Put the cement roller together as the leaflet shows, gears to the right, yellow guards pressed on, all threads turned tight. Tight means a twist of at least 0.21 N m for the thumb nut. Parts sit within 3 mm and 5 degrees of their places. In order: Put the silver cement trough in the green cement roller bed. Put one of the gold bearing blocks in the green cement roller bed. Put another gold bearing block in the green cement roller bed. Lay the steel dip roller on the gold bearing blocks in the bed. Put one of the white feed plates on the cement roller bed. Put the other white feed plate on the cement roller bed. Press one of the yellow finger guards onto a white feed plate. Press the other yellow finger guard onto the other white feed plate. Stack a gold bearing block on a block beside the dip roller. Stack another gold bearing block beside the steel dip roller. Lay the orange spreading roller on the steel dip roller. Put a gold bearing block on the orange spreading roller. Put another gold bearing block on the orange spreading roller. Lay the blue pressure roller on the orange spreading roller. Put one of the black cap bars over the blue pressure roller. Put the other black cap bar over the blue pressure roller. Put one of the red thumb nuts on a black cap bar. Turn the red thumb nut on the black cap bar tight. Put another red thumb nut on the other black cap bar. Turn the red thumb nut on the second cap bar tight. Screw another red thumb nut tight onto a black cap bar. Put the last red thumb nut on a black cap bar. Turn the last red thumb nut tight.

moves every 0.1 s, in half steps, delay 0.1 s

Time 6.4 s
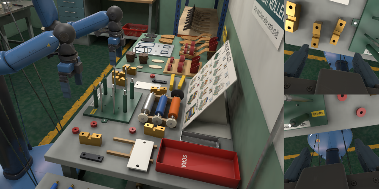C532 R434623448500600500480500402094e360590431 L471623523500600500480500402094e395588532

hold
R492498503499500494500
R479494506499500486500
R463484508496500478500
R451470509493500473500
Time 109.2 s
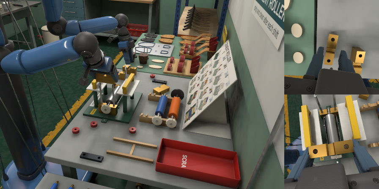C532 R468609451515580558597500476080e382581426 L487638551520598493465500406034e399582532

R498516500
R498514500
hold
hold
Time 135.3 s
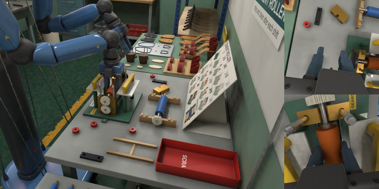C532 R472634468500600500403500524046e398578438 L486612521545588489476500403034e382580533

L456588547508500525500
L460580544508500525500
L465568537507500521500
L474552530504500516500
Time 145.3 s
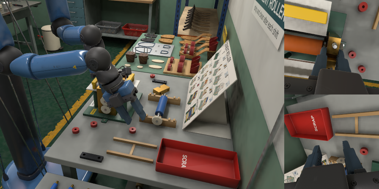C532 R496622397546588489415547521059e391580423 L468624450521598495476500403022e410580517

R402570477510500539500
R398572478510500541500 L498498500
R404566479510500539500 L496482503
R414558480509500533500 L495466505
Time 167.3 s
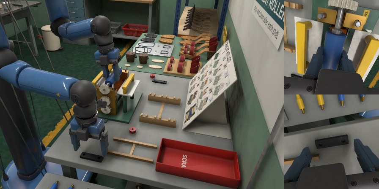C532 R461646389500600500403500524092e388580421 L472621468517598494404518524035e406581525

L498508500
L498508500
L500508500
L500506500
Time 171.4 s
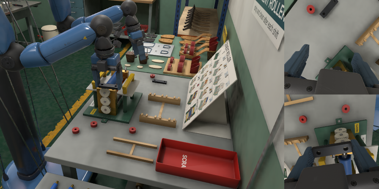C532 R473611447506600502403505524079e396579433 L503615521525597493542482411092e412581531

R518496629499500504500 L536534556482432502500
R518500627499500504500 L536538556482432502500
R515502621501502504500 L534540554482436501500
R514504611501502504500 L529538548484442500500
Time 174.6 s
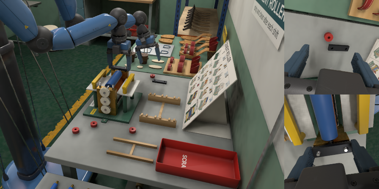C532 R478618492500600500403500524079e410571450 L516630541528596493593471478092e420579535

R500506502
R500508500 L500500498
R500506500
hold
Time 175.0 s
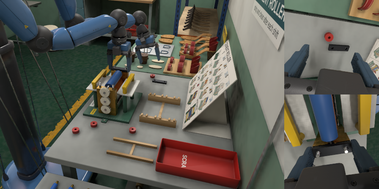C532 R478620492500600500403500524079e410571450 L516630540528596493593471478092e420579535

hold
R500500500500500500510
R500500500500500500509
hold
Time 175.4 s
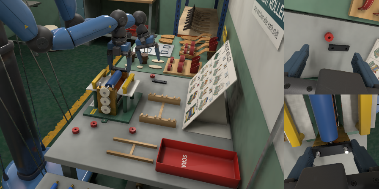C532 R478620492500600500403500524079e410571450 L516630541528596493593471478092e420579535

hold
hold
hold
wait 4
R500486500
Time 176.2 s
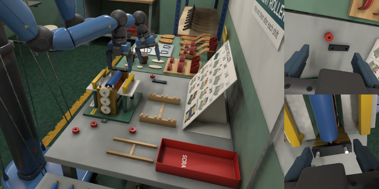C532 R478620492500600500403500524088e410571450 L516630541528596493593471478092e420579535

R500462500
R497452496500496500500
R492460489500490500500
R482476474500478500460 L505506493504500501500
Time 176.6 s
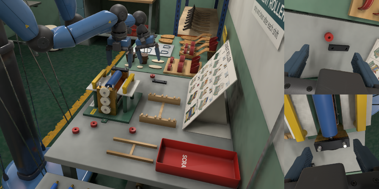C532 R478612491500600500402500522088e410571450 L516630541528596493593471478092e420579535

R472490457500462498460 L516518482509500507500
R465500440501448496460 L526530470516498512500
R457508427501438494500 L533538465521498517500
R450510420499430494462 L535540463521498517500
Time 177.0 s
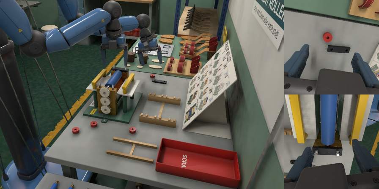C532 R472610483502600501400502495077e404575445 L519634537523597500595477476092e426578533

R448510418497428494500 L533538463519498518500
R445510423497428494500 L528532470518498514500
R441508423495428497500 L523524477514498510500
R443508423494428499500 L514518484509498509500
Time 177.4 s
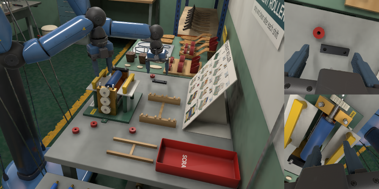C532 R460613462506600503421507439039e384581432 L527643529509598516597495476092e445569527

R446512421494428501500 L510512488507500505500
R453524422494432503500 L505506493
R463538424494438503500 L504502497
R469558426495440505500 L500500500500500500500
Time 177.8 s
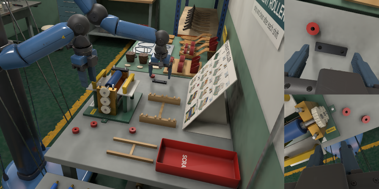C532 R450616447505600503458505409039e373582427 L529646527505598520597500476092e450566525

R471576423495438505500
R472586427494442503500
R472588433496448503500
R476576447496456503500
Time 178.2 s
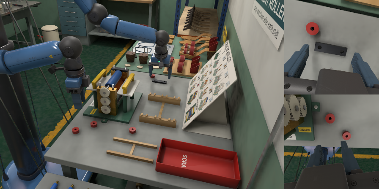C532 R442634429501600501507501400039e362581428 L529646527505598520597500476092e450566525

R483556464498468500500
R491534479498482500500 L500500500
R497514490
hold
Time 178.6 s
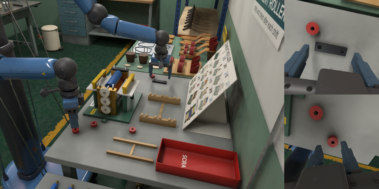C532 R439645421500600500527500404039e360581429 L529646527505598520597500476092e450566525

hold
L500518502500502502500
L500536502500506502500
L500536502
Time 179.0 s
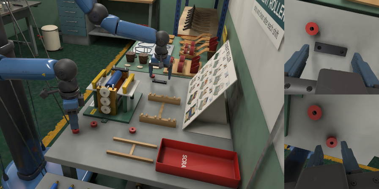C532 R439645421500600500527500404039e360581429 L529647527505598520597500476092e451565525

L500528500500502498474
L500514500
L500504500500500500500
hold
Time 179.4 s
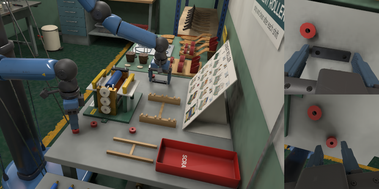C532 R439645421500600500527500404039e360581429 L529654527506598520596500473092e454563525

hold
hold
L498496500
L498482500
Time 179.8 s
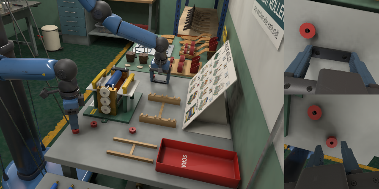C532 R439645421500600500527500404039e360581429 L530654527505598520596500473079e454563525

L497466496500502500500
L492454489498510502500
L483448482499522506500
L471438468497540508500
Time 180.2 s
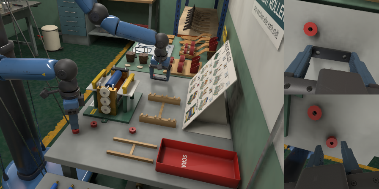C532 R439645421500600500527500404039e360581429 L528646526505598519595501468079e448567525

L461428451495556511500
L454430444496564513500
L452436442496568513500
L452444442494568513500
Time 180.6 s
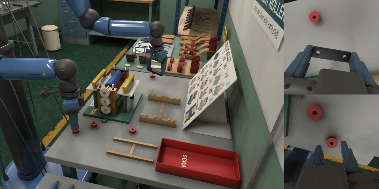C532 R439645421500600500527500404039e360581429 L520631515505599514572506431079e437573523

L453450440494570513500
L453456440493570511500
L453460440491570509500
L453466440491570507500
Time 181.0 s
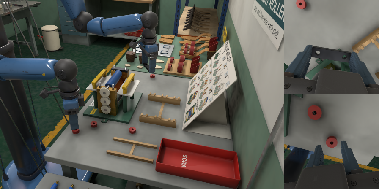C532 R439645421500600500527500404039e360581429 L509620501502600507526506404079e432575521

L453470440493570505500
L451478440492570503500
L451484440490570503500
L450490442490570503500
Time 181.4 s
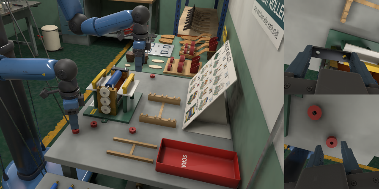C532 R439645421500600500527500404039e360581429 L499614488501600500472500404079e427576519

L450492442490568501500
L450492442490568499500
L450492442490570497500
L450492442489570495500
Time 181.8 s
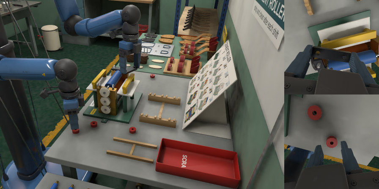C532 R439645421500600500527500404039e360581429 L488613475498600493427494432079e422578518

L452490442489568495500
L452490442489568495500
L452492442489568493500
L454496446489564491500
